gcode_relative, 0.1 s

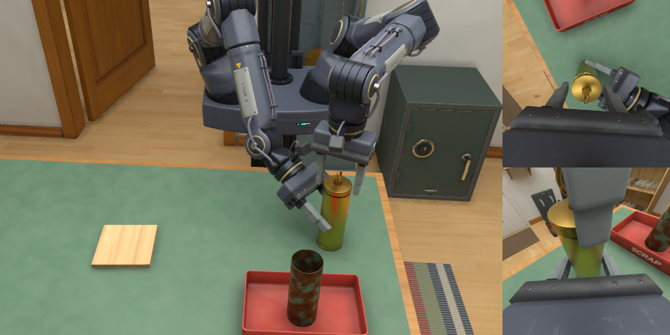R 620 77 911, 60 65 -46, 73 -68 0, 55. L 619 76 1006, 0 0 -100, -46 -89 0, 67. Base. Camera 1414 -120 1623, -81 2 -59, 2 100 1

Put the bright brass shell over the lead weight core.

T1 G91 G1 X0.0 Y0.0 Z0.0 A0.0 B0.0 C0.0 S49.4
T2 G91 G1 X0.1 Y0.2 Z0.3 A0.0 B0.0 C1.9 S66.6
